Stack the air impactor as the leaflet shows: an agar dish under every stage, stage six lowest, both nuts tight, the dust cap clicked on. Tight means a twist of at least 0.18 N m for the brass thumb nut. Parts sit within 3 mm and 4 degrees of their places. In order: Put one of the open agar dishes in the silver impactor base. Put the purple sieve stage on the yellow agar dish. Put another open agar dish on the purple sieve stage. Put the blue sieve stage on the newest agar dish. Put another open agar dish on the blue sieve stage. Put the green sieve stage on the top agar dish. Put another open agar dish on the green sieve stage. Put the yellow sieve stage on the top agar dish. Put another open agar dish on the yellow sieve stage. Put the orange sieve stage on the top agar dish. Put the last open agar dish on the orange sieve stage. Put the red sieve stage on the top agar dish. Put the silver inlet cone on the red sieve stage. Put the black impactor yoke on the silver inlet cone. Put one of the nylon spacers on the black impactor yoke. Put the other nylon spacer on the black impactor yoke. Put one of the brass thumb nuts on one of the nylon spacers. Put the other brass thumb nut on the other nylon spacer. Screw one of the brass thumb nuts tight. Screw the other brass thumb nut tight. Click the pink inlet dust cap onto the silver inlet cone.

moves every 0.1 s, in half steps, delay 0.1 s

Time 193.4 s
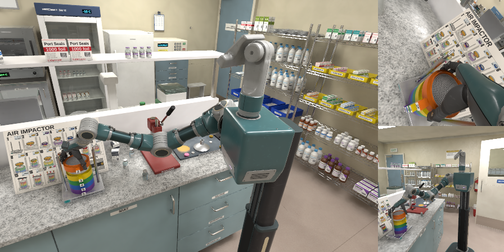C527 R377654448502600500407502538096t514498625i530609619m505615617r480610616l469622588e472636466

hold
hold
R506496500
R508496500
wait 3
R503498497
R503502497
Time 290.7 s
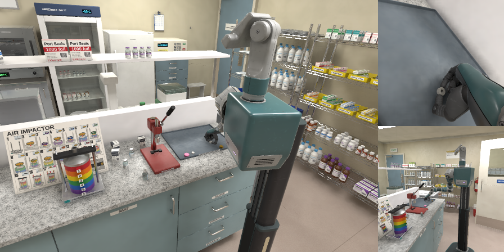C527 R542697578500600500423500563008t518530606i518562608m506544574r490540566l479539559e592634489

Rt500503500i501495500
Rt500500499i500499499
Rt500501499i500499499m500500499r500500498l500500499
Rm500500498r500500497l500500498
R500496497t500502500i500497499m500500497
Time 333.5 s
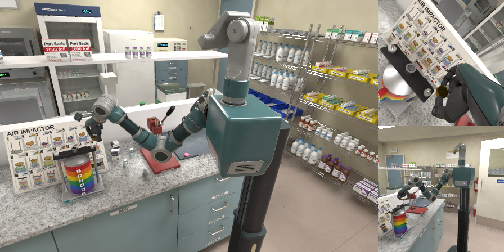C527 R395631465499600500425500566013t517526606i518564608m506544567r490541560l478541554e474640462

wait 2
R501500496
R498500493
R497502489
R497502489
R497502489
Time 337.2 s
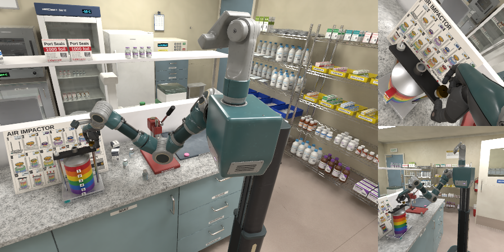C527 R392637461499600500425500566024t517520606i517573608m506543571r490541563l479539557e475641460

Rm500500503r500500502l500500502
hold
R503490500r500500502l500500501
R506478500r500499501
R517476508501502499500r500499501
R534486519501506499500
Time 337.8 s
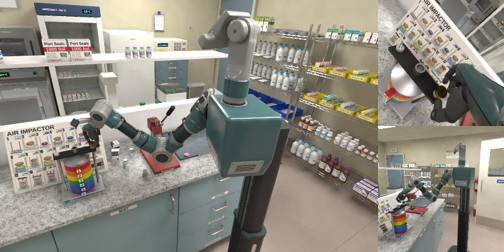C527 R393635461499600500425500566024t517520606i517574608m506543574r490541565l478539559e474640460

R551512533500510500500
R569548544500514500500
R580576550500516500500
R584588551500520500500
R590588551500524500500
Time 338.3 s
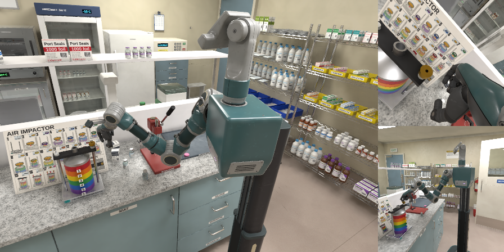C527 R407643471500600500431500573024t517520606i517574608m506543574r490540566l478539559e487648465

R596582551501528499500
R603572552501534499500
R608562552500540500500e605520498
R615550551500546500500e600514491
R621538551501550499500e593508482
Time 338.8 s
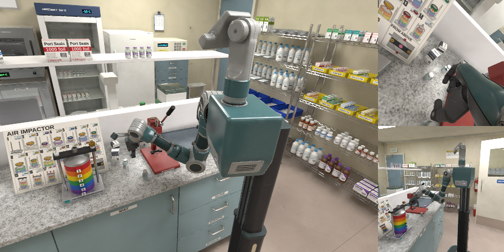C527 R432664485499600499454500589024t517520606i517574608m506543574r490540566l478539559e517657466

R624528550501552499500e585502476
R624520553501552499500e580498475
R624516556501548499500e576494476
R622514558500544497500e573490479
R623512560500540497500e569488481
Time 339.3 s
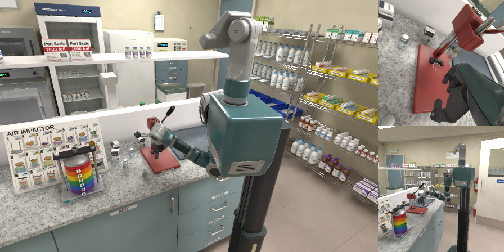C527 R464671499499600500498500600024t517520606i517574608m506543574r490540566l478539559e541657460

R620508563501538499500e566484483
R620504566501534499500e563482486
R618502568501530499500e559478491
R617502569500528500500e554478494
R614502572500528500500e545480499
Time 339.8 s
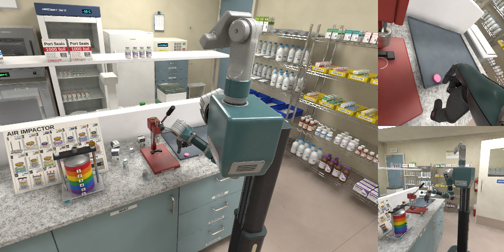C527 R496673517500600500531500595024t517520606i517574608m506543574r490540566l478539559e559653455

R613502573501530499500e534482505
R611504575501532499500e526484511
R609506575501536499500e514488520
R609508578501540499500e508492530
R604510579501542499500e499494538
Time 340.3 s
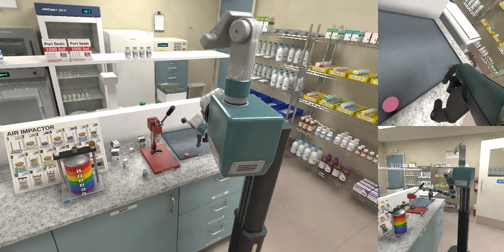C527 R527675537499600499557501582024t517520606i517574608m506543574r490540566l478539559e568648456

R602516579501544499500e494494547
R593524574501542499500
R579532562501536499500
R559538546501528499500
R539544529503520497500
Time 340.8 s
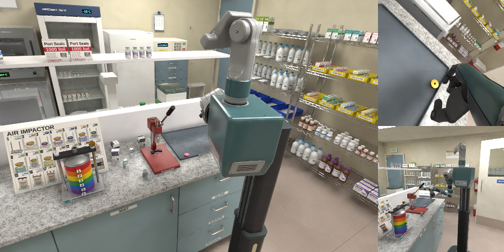C527 R553680558499600499583501556024t517520606i517574608m506543574r490540566l478539559e566646467

R520542514503510497500
R506530506501504499500
R500518500
hold
hold
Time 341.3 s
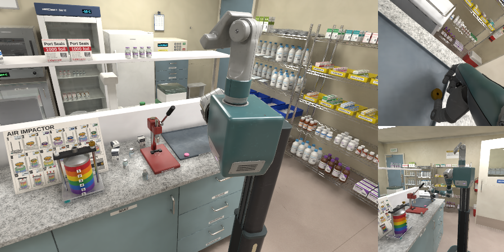C527 R559690563499600500588500548024t517520606i517574608m506543574r490540566l478539559e563647470

hold
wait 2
R496498496
R493500496
hold
hold
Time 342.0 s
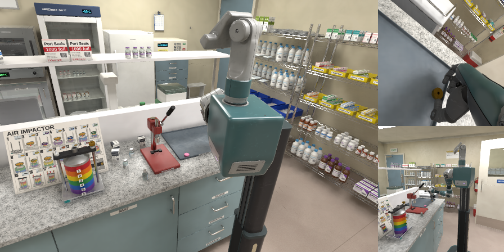C527 R558690562500600500588500548024t517520606i517574608m506543574r490540566l478539559e563647469

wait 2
R500502497
R500506497
R501510496
R500508497
R500508497
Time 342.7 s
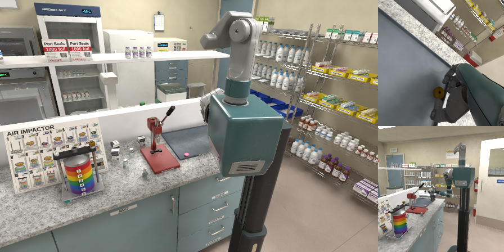C527 R559692562500600500588500547024t517520606i517574608m506543574r490540566l478539559e563648469

R500508497
R500508497
R500508497
R499506496
R497506497
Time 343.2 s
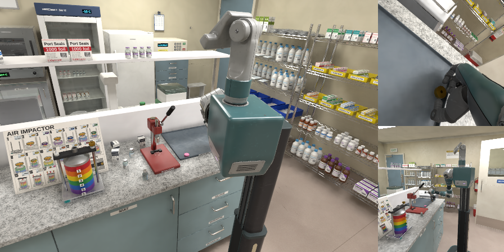C527 R559694562500600500588500548024t517520606i517574608m506543574r490540566l478539559e563648469

R499506499
R499506499
hold
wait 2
Rt500504500i500496500
Rt500505500i500495500
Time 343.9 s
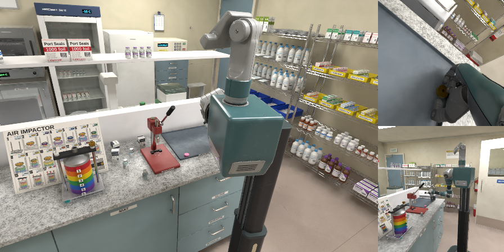C527 R559696562500600500588500548024t517520606i517574608m506543574r490540566l478539559e562648468

Ri500495500
Ri501495500
Rt500502500i501495500
Ri500495500
Rt501502500i500499500
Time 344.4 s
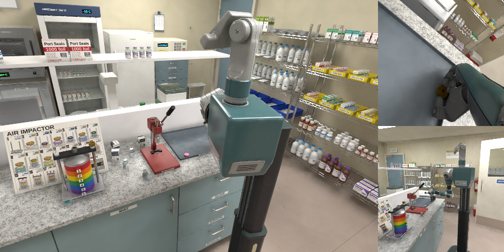C527 R559696562500600500588500548014t517526606i518566608m506543574r490540566l478539559e562648468

Rt500500499i500499499
Rt500501499i501498498m500500497r500500497l501500498
hold
Rt500502500i501496499m500500497r500500497l501500497
R499494499m500500497r500500497
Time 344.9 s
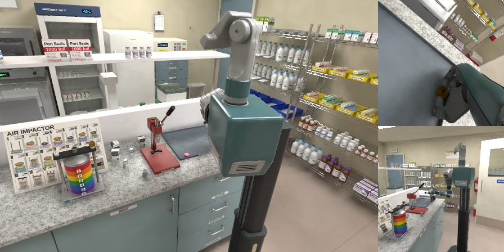C527 R559696562500600500588500548014t517526606i518565607m506544572r490540564l479539558e562648468

R499490499i500497500m500500497l500500498
R499484499t500502499m500500497r500501498l500500498
R497480497m500500497r500501498l500501498e509492508
R497474497
R500476497
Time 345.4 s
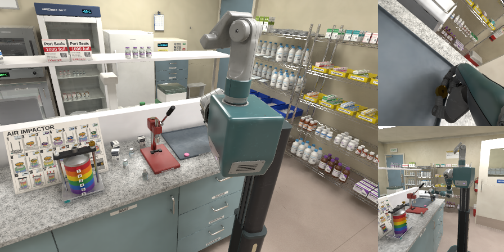C527 R559693562500600500588500548013t517527606i518565608m506544567r490541560l479540555e563647469

hold
hold
hold
R493488493499498499500
R483476486500496500500
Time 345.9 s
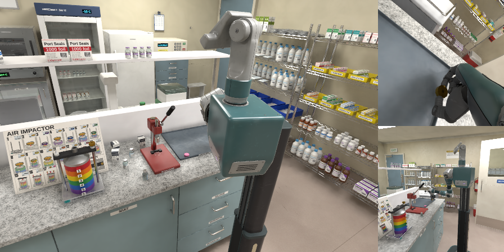C527 R559690562500600500588500548013t517527606i518565608m506544566r490541560l479540554e564647469

R460468469500488500500
R434466450500480500500
R413466432500474500500
R400470422500470500500e498510462
R394476420500468500500e497510466
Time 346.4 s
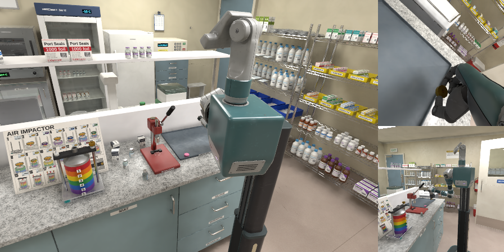C527 R546682552500600500581500559013t517527606i518565608m506544566r490541560l479540554e564649463

R391480420500466500500e491510472
R390482418499466501500e487510476
R388482420497464500500e483510483
R388484420497464500500e477510492
R386484423500462500500e473512499
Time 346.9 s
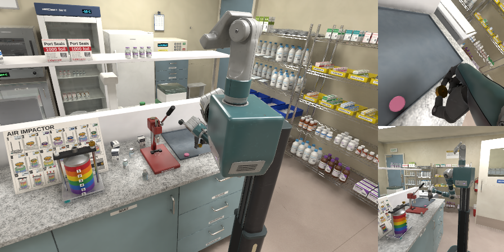C527 R518677531500600500559500581013t517527606i518565608m506544566r490541560l479540554e562651455

R386484425500460500500e469514506
R384484427499458501500e462514513
R386486428499458501500e456514519
R383486431499456501500e449514523
R382486432499454501500e441514526
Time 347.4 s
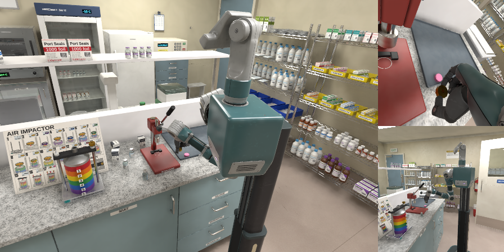C527 R488673512500600501526499597013t517527606i518565608m506544566r490541560l479540554e554654456

R382486435499454501500e433512529
R380482440499452501500e426508531
R379478444499452501500e417504531
R378468451499454501500e406500531
R378460457499454501500e397496531
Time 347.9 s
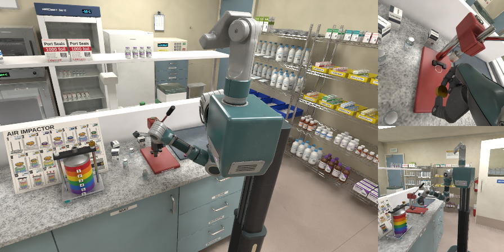C527 R456668496500600500484500599013t517527606i518565608m506544566r490541560l479540554e535657464

R379450464499456501500e392488529
R382442469499460501500e387480527
R387430479499464501500
R388424486499464501500
R391420486500468503500
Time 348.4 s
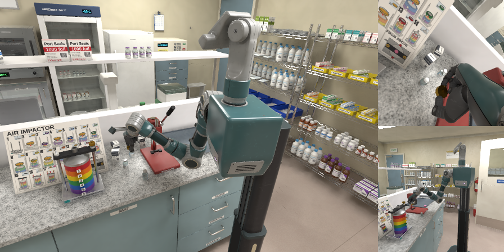C527 R424655487501600500448500586013t517527606i518565608m506544566r490541560l479540554e506653471

R394420483500470503500
R393424469499474501500
R393430458499478501500
R396440438499482501500
R403452422499486501500
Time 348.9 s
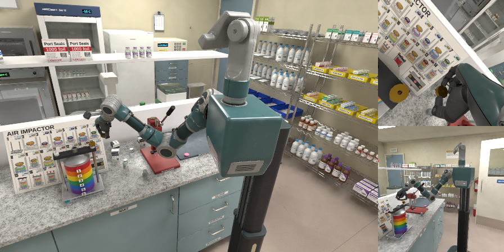C527 R395635481501600501428500570013t517527606i518565608m506544566r490541560l479540554e477639471

R411466408
R418478401499498504500
R431488405
R442498416
R454508433
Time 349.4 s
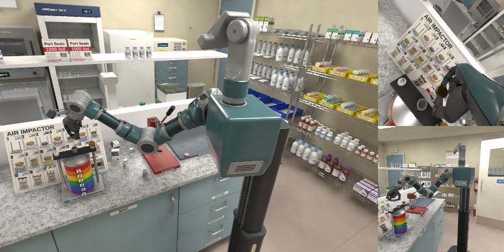C527 R371627458501600500424500565013t517527606i518565608m506544566r490541560l479540554e458625456

R468516450
R483518469
R494516486
R500508494
R503502497
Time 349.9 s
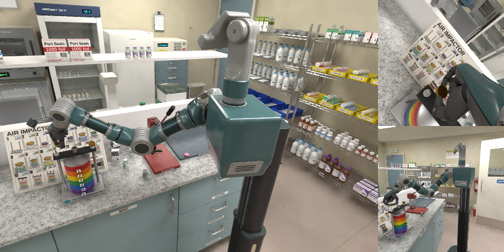C527 R363631447500600500424500565013t517527606i518565608m506544566r490541560l479540554e455621448

hold
hold
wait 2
R507498498
hold
R507498498
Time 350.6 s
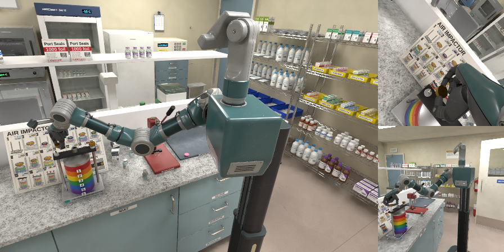C527 R363632447500600500424500565013t517527606i518565608m506544566r490541560l479540554e455622448

hold
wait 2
R501498496
R498498493
R497500489
R497500489
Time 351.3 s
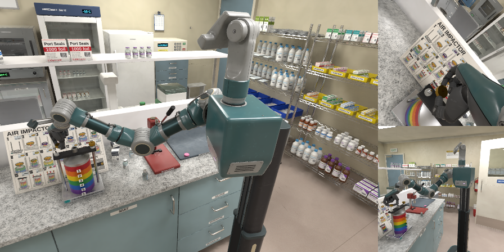C527 R363632446500600500424500565013t517527606i518565608m506544566r490541560l479540554e455621447

R497500489
R498498490
R498500490
R497500492
R498504493
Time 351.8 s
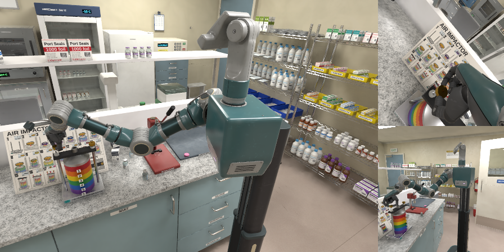C527 R362632444500600500424500565013t517527606i518565608m506544566r490541560l479540554e454620446

R501506496
R504506496
R503504497t499501499r500501499
R503502497
R504502499
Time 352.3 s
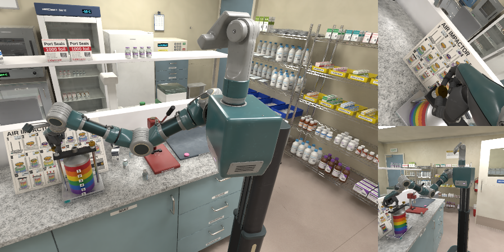C527 R361634443500600500424500565013t517527606i518565608m506544566r490541559l479540554e454621445

R504504499
R504504499
R503504497
R503504497
R504506499
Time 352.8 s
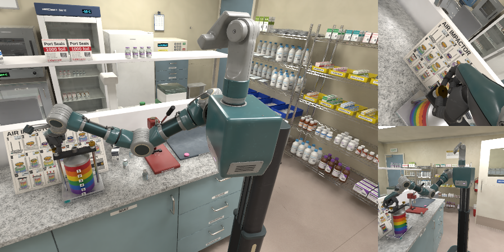C527 R361635443500600500424500565013t517527606i518565608m506544566r490542559l479540554e455621445

R504506499
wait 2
Ri500498499
Rt499500500i500499500
Rt500499500i500501500
Rt500498500i500501500
Rt500497500i500502500
Rt500497500i500503500
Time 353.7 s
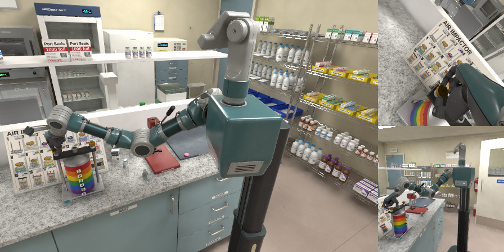C527 R361637443500600500424500565014t516526606i517567608m506544566r490542559l479540554e455622445

Rt499494501i499508500m500500502r500500502l500500501
Rt500496500i499506499m500500505l500500502
Rm500500506
Rm500500505r500500502l500500502
Rm500500503
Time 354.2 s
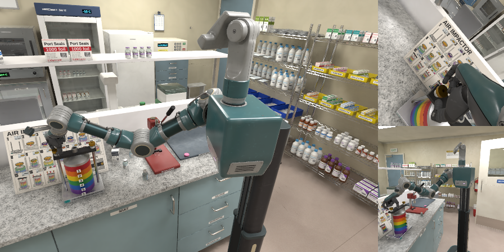C527 R361637443500600500424500565024t516520606i516574607m506543571r490542561l478540556e455622445

Rr500500502l500500502
R501494499m500500501r500500502
R501484499
R504470499r500500502l500500501
R504456499e485476504
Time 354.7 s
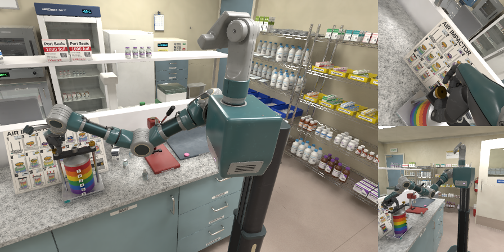C527 R361634443500600500424500565024t516520606i516574607m506543574r490542564l478540558e454621445

R503452497r500499501
R503464500r500499501l501499501
R503478497
hold
hold
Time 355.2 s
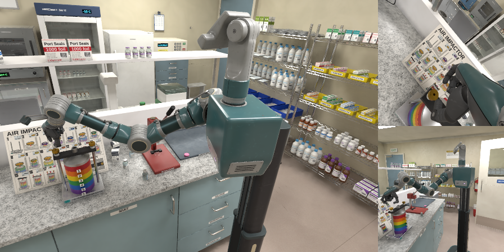C527 R361626443500600500424500565024t516520606i516574607m506543574r490541566l479539559e452617446

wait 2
Rt500498503i500504502m500501502r500500501
Rt500487511i499519507m499507517r499499508l500499503
Rt501470514i501535506m497534538r498512533l500500519
Rt500456504i503542500m497564536r496552548l496527543
Rt498458491i505536493m498576517r497583532l490568535
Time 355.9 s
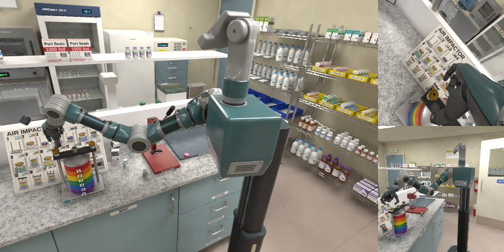C527 R361626443500600500424500565065t517500620i516600615m504560604r489543588l479537571e452617446

Rt497472487i504521493m501552499r500571509l490581507
Rt499488491i502510496m501524494r501543490l495557486
Rm501510495r501517491l500522485
Rt500501500i501500501m500503500r500504499l502502498
R503498500500498500500t500509507i501493506m500495506r500493506l502490508
